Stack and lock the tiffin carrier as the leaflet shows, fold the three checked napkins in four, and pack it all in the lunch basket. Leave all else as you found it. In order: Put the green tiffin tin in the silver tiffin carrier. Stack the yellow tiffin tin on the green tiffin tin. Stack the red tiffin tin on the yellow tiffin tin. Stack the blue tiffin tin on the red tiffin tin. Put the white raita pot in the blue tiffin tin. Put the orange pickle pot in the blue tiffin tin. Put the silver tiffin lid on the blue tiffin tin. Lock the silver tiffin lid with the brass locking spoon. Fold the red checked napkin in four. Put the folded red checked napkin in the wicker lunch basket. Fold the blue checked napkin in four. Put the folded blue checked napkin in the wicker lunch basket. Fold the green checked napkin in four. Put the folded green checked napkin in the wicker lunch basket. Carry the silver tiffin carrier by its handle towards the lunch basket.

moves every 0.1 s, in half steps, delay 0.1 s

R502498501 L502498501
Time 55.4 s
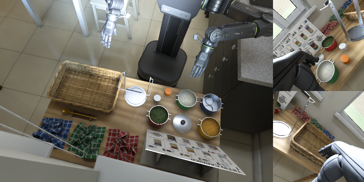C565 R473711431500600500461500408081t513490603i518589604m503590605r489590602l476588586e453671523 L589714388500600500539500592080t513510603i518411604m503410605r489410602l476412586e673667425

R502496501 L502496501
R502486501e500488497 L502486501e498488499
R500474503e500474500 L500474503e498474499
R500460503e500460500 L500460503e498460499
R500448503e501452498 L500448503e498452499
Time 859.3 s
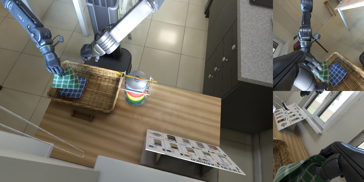C565 R414704368516593467540463416000t514533603i520547605m505545605r492536547l482535542e350649456 L455678375497600501595504468029t513482605i520440606m506440605r492466555l482467550e527603410

R500530500e518512500 L498498490
R502530501e520514501 L498498493
R502530501e521512500 L498498493
R500528500e520512498 L500498494
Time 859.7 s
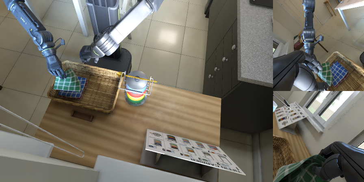C565 R415710367516593467540463416000t514533603i520547605m505545605r492536547l482535542e354652457 L455678373497600501595504468029t513482605i520440606m506440605r492466555l482467550e526604409

R502524501e518510497 L500498494
R502518501e515508497 L498498496
R500510500e510504498 L497498497
R499504502e507502498
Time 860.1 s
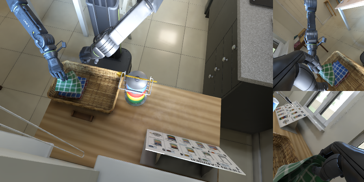C565 R415713367516593467540463416000t514533603i520547605m505545605r492536547l482535542e356654457 L455678371497600501595504468029t513482605i520440606m506440605r492466555l482467550e525604409

Re503500497 L499498502
hold
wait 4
R497504503
R495510503
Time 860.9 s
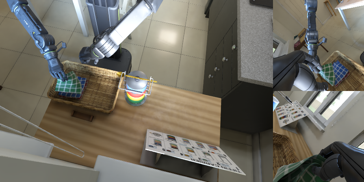C565 R415714367516593467540463416000t514533603i520547605m505545605r492536547l482535542e356654457 L455678371497600501595504468029t513482605i520440606m506440605r492466555l482467550e525604408

R490520505
R486526504
R485530506
R483530504
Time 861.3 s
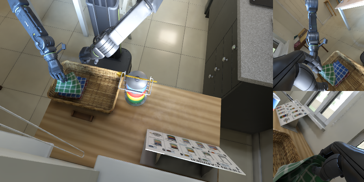C565 R413718367516593467540463416000t514533603i520547605m505545605r492536547l482535542e357655457 L455678371497600501595504468029t513482605i520440606m506440605r492466555l482467550e525604408

R485526506
R488522505
R492520506
R498520506
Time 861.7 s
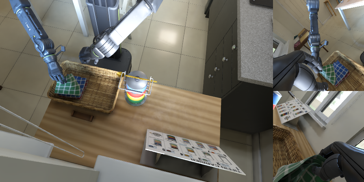C565 R411722368516593467540463416000t514533603i520547605m505545605r492536547l482535542e359657458 L455678371497600501595504468029t513482605i520440606m506440605r492466555l482467550e525604408

R499520504
R499522507
R497524516
R496524523
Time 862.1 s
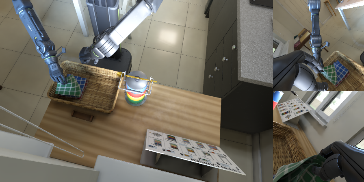C565 R411726368516593467540463416000t514533603i520547605m505545605r492536547l482535542e361658459 L455678371497600501595504468029t513482605i520440606m506440605r492466555l482467550e525604408

R495522527
R495522530
R497520526499500502500
R498518521
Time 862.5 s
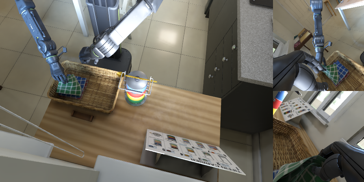C565 R410731373516593467540463416000t514533603i520547605m505545605r492536547l482535542e362661463 L455677371497600501595504468029t513482605i520440606m506440605r492466555l482467550e525604408

R497520519500502503500
R498522521502502504500
R496526523502502504500
R498526524502502504500
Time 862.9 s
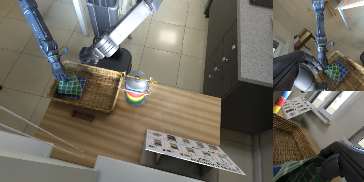C565 R409735376514593467540464416000t514533603i520547605m505545605r492536547l482535542e363663466 L455678371497600501595504468029t513482605i520440606m506440605r492466555l482467550e525604408

R498522521502502504500
R499518517502502504500
R497514513502500504500
R498514512502502504500
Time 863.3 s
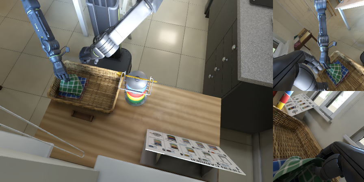C565 R409739379512594468540466415000t514533603i520547605m505545605r492536547l482535542e365666469 L455677371497600501595504468029t513482605i520440606m506440605r492466555l482467550e525604408

R498520514504502508500
R500526518505504510500
R499528520505504510500
R498528521505504510500
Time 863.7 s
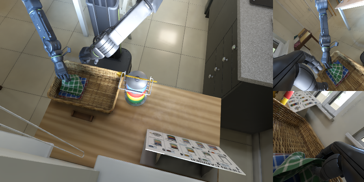C565 R409743381507595470540470414000t514533603i520547605m505545605r492536547l482535542e367667470 L455678371497600501595504468029t513482605i520440606m506440605r492466555l482467550e525604408

R497524519505504510500
R501520514504502508500
R499514510502502507500
R499512510
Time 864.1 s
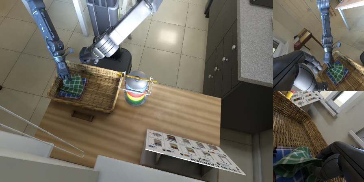C565 R408747384502596472540474412000t514533603i520547605m505545605r492536547l482535542e370668471 L455677371497600501595504468029t513482605i520440606m506440605r492466555l482467550e525604408

R499512510503502505500
R501514511505502507500
R501516511504502508500
R501518511504500508500
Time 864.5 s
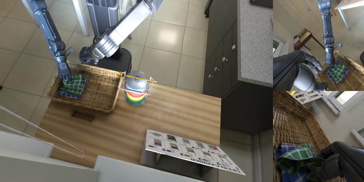C565 R408749385498597474540477411000t514533603i520547605m505545605r492536547l482535542e372669472 L455678371497600501595504468029t513482605i520440606m506440605r492466555l482467550e525604408

R501518511504500508500
R501516511504500508500
R499514510505502507500
R501510508
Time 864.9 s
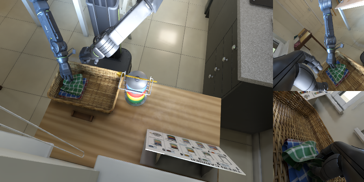C565 R408753387493597476541481411000t514533603i520547605m505545605r492536547l482535542e375669472 L455678371497600501595504468029t513482605i520440606m506440605r492466555l482467550e525604408

R500506506
hold
R499500504499500502500
hold
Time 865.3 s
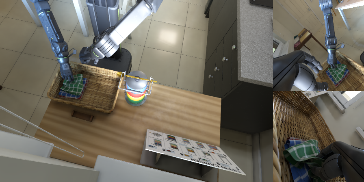C565 R408754388492597477540483410000t514533603i520547605m505545605r492536547l482535542e377670472 L455678371497600501595504468029t513482605i520440606m506440605r492466555l482467550e525604408

hold
R499498502500500500500
hold
hold
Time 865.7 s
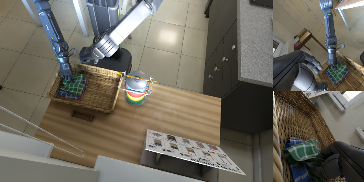C565 R408754388491597477541482410000t514533603i520547605m505545605r492536547l482535542e377670472 L455678371497600501595504468029t513482605i520440606m506440605r492466555l482467550e525604408

R498492499500500497500
R500486497498500496500
R499476492495498493500
R501470490495498490500
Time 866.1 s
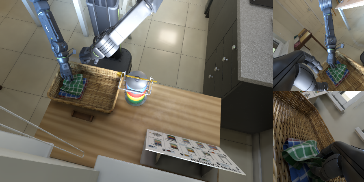C565 R408753387493597477540482410000t514533603i520547605m505545605r492536547l482535542e376670472 L455678371497600501595504468029t513482605i520440606m506440605r492466555l482467550e525604408

R499466486495498490500
R499466486495498490500
R500470487495498490500
R499476492496498492500
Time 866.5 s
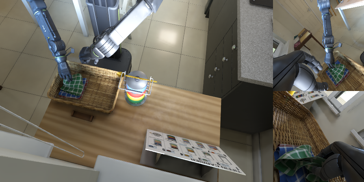C565 R409747384498596474540477412000t514533603i520547605m505545605r492536547l482535542e372669472 L455678371497600501595504468029t513482605i520440606m506440605r492466555l482467550e525604408

R501478490496498492500
R499478489495498493500
R501470483496498492500
R502464479495498490500
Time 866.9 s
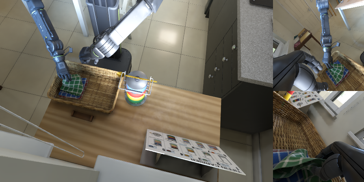C565 R409743382503596472540473413000t514533603i520547605m505545605r492536547l482535542e369668471 L455678371497600501595504468029t513482605i520440606m506440605r492466555l482467550e525604408

R502458473493496489500
R502458473493496489500
R503456471495496488500
R502456473495496488500
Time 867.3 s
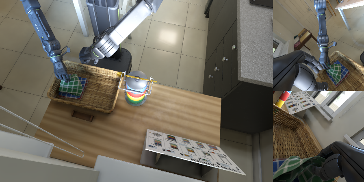C565 R410737377509594469540468414000t514533603i520547605m505545605r492536547l482535542e366665468 L455678371497600501595504468029t513482605i520440606m506440605r492466555l482467550e525604408

R501462477495496490500
R500470482496496492500
R500478484
R501480483
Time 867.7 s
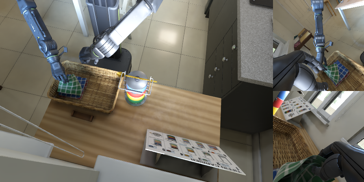C565 R410731373515593467540463416000t514533603i520547605m505545605r492536547l482535542e363662464 L455678371497600501595504468029t513482605i520440606m506440605r492466555l482467550e525604408

R502478476498500499500
R503472469
R503470466
R503468466
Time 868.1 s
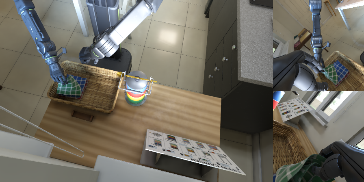C565 R411727368516593466540462416000t514533603i520547605m505545605r492536547l482535542e363660460 L455678371497600501595504468029t513482605i520440606m506440605r492466555l482467550e525604408

R500474472
R500480479
R499496489
R501506496
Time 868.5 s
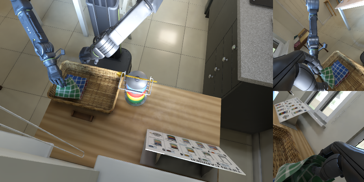C565 R411723363516593466540462416000t514533603i520547605m505545605r492536547l482535542e363656455 L455678371497600501595504468029t513482605i520440606m506440605r492466555l482467550e525604408

R502518501
R500520506
R498520512
R497518516
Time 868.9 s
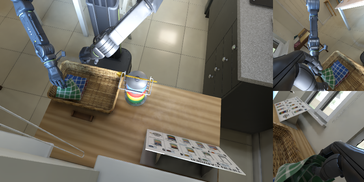C565 R411726362516593466540462416000t514533603i520547605m505545605r492536547l482535542e365656454 L455678371497600501595504468029t513482605i520440606m506440605r492466555l482467550e525604408

R496518520
R496518523
R496518523
R496516523
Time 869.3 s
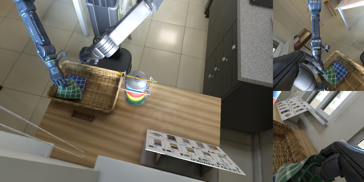C565 R411729365516593466540462416000t514533603i520547605m505545605r492536547l482535542e366659456 L455678371497600501595504468029t513482605i520440606m506440605r492466555l482467550e525604408

R498516521
R497514519500502503500
R497518519502502504500
R498522521
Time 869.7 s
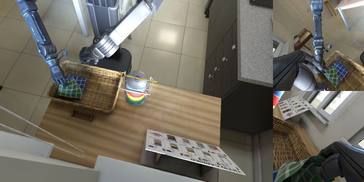C565 R410732368515593466540463416000t514533603i520547605m505545605r492536547l482535542e367661459 L455678371497600501595504468029t513482605i520440606m506440605r492466555l482467550e525604408

R497526526502500504500
R498526527502500504500
R496520523502502504500
R497518519502502504500
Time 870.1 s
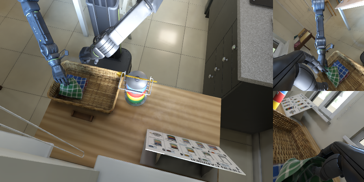C565 R410737372513594467540465415000t514533603i520547605m505545605r492536547l482535542e368663462 L455678371497600501595504468029t513482605i520440606m506440605r492466555l482467550e525604408

R498514514
R498514514502502504500
R499518517503502505500
R499522520504504508500
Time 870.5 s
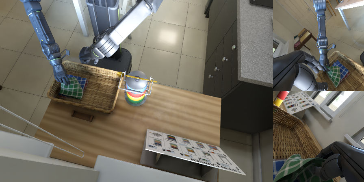C565 R409740375511594468540467415000t514533603i520547605m505545605r492536547l482535542e369665464 L455678371497600501595504468029t513482605i520440606m506440605r492466555l482467550e525604408

R498528521504504508500
R498528524504504508500
R497522519505502507500
R499518517503502505500
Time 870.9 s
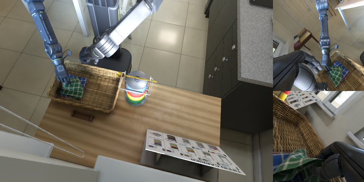C565 R409745378505595470540471413000t514533603i520547605m505545605r492536547l482535542e372667467 L455678371497600501595504468029t513482605i520440606m506440605r492466555l482467550e525604408

R497514513502502504500
R497512513502502504500
R497512516500502506500
R497516519502500507500
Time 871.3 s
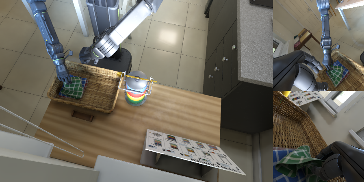C565 R408748380503596472539473412000t514533603i520547605m505545605r492536547l482535542e374668468 L455678371497600501595504468029t513482605i520440606m506440605r492466555l482467550e525604408

R496518520502500507500
R497518519504502508500
R496516517
R497512513502502504500
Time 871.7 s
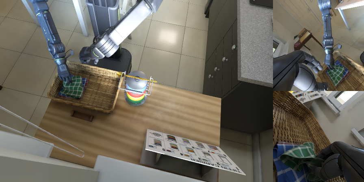C565 R408751383498596473540476411000t514533603i520547605m505545605r492536547l482535542e376669470 L455678371497600501595504468029t513482605i520440606m506440605r492466555l482467550e525604408

R498508512502500504500
R498504512
R497504513502500504500
R496504515e494498500
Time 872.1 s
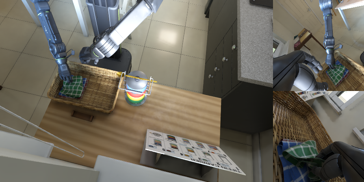C565 R408753385496597474540478411000t514533603i520547605m505545605r492536547l482535542e377670471 L455678371497600501595504468029t513482605i520440606m506440605r492466555l482467550e525604408

R494504516502500504500e494498500
R494504516502500504500e495500503
R496506517503502505500
R497506516
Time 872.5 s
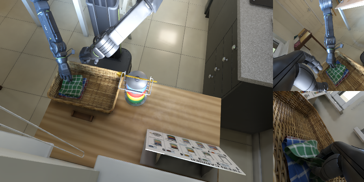C565 R407754387493597476541480411000t514533603i520547605m505545605r492536547l482535542e376670472 L455678371497600501595504468029t513482605i520440606m506440605r492466555l482467550e525604408

R498504514503500503500
R498504512
R498502509502500501500
hold
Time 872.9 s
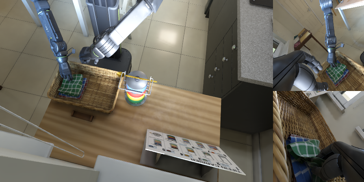C565 R406755389492597477541482410000t514533603i520547605m505545605r492536547l482535542e376670474 L455678371497600501595504468029t513482605i520440606m506440605r492466555l482467550e525604408

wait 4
Rt500508497
R500498503502500501500t500507497i499495498
Rt499504499i500497499m500499499r500499501l500500501
R500498506502502504500t499499500i500501500m500503500r500499503l501499503
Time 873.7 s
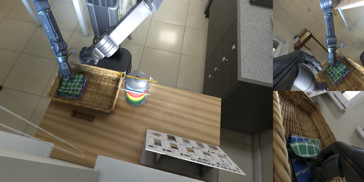C565 R406755390491597478541483410001t514533603i520547605m505545605r492536547l482535542e376670474 L455678371497600501595504468029t513482605i520440606m506440605r492466555l482467550e525604408

R500498506502502504500t499491501i500508500m500510500r500498507l501498506
R500498506502502504500t499494501i500504500m500505500r500499505l500499504
R500498506503502503500t499490501i500508501m500508501
Rt500496500i500503500m500503500r500500502l500500501
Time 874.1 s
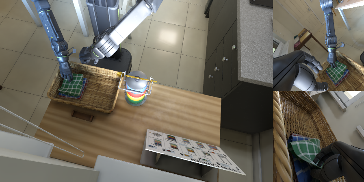C565 R406755390488597479540485409015t513526604i520553605m505553605r492534553l482534547e376670474 L455678371497600501595504468029t513482605i520440606m506440605r492466555l482467550e525604408

R499500504502502501500t500494500i500506500m500506500l500500501
Rt500498500i500502500m500501500l500500501
Rt500495500i500505500m500505500r500500501l500500501
R500498506502502501500t500497500i500502500m500502500l501499502
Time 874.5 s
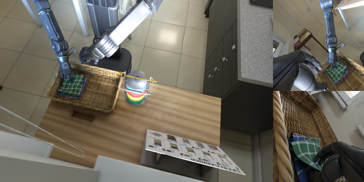C565 R406755390488597480539486409024t513521604i520557605m505557605r492534555l482534549e376670474 L455678371497600501595504468029t513482605i520440606m506440605r492466555l482467550e525604408

Rt500495500i500505500m500506500
R500498506502502501500t500498500i500502500m500502500
R500498506502502501500t500495500i500505500m500505500
R500498506502502501500t500497500i500502500m500502500
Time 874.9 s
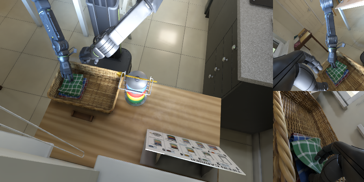C565 R407755391487597481538488408032t512517604i520562605m505562605r492534555l482533550e376671475 L455678371497600501595504468029t513482605i520440606m506440605r492466555l482467550e525604408

R499498504502502501500t500494500i500506500m500505500
R499498504503502503500t500498500i500502500m500502500
Rt500495500i500505500m500505500
R500498506t500498500i500502500m500502500
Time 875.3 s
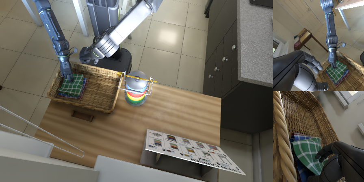C565 R407755392485597483537490408043t512512604i520567605m505567605r492534555l482533550e376671475 L455678371497600501595504468029t513482605i520440606m506440605r492466555l482467550e525604408

R500498506502502501500t500494500i500506500m500505500
Rt500498500i500502500m500502500
R500496503502502501500t500495500i500504500m500504500
R500498503m500503500
